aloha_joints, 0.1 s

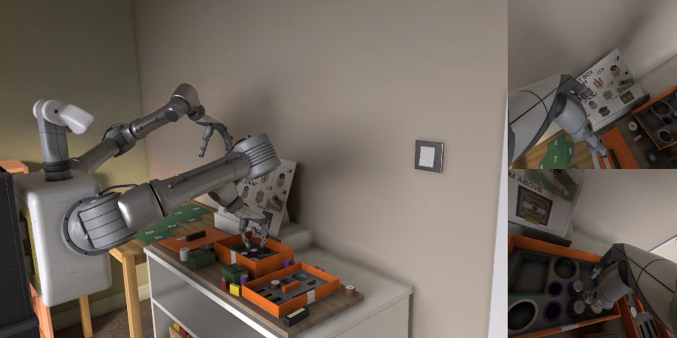R joints 102 35 -98 92 -110 79 -68, 635 -40 102, 0 0 -100, 87 -49 0, 17, tips 15 27 134, 16 74 135, 7 47 75, -11 45 66. L joints 88 61 -49 113 75 -98 67, 648 188 388, 0 0 -100, -100 0 0, 104, tips 9 10 133, 25 -112 135, 6 -113 135, -11 -113 131. Torso joints 627. Base. Camera -212 -1167 665, 59 78 -21, 79 -61 -4
[1.530, 1.068, -0.857, 1.975, 1.304, -1.706, 1.174, 1.00, 0.009, 0.010, 0.133, 0.025, -0.112, 0.135, 0.006, -0.113, 0.135, -0.011, -0.113, 0.131, 1.787, 0.608, -1.719, 1.614, -1.923, 1.387, -1.185, 0.17, 0.015, 0.027, 0.134, 0.016, 0.074, 0.135, 0.007, 0.047, 0.075, -0.011, 0.045, 0.066, 0.627, 0.000, 0.000, 0.000]

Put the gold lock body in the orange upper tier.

[1.530, 1.067, -0.857, 1.975, 1.304, -1.706, 1.174, 1.00, 0.009, 0.010, 0.133, 0.025, -0.112, 0.135, 0.006, -0.113, 0.135, -0.011, -0.113, 0.131, 1.800, 0.722, -1.736, 1.752, -1.997, 1.307, -1.263, 0.27, 0.014, 0.019, 0.134, 0.016, 0.082, 0.135, 0.007, 0.047, 0.079, -0.011, 0.044, 0.070, 0.627, 0.000, 0.000, 0.000]
